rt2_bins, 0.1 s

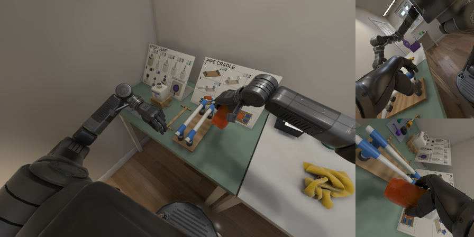R 544 20 184, 33 -21 -92, 39 92 -7, 69, tips 15 4 124, 21 88 125, 4 88 125, -12 88 122, -27 88 109. L 350 264 140, -3 -50 -87, 17 85 -50, 32, tips 15 -23 124, 24 -71 125, 6 -71 126, -10 -40 66, -21 -39 59. Base. Head 26 46. Camera 87 37 594, 59 30 -75, 43 -90 -2

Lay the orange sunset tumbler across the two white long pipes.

0 127 137 129 135 139 132 111 128 128 128 128 128 128 128 128 128 128 128 128 128 128 128 128 128 128 128 128 128 169 128 128 128 128 128 128 128 128 128 128 128 128 128 128 128 128 128 128 128 128
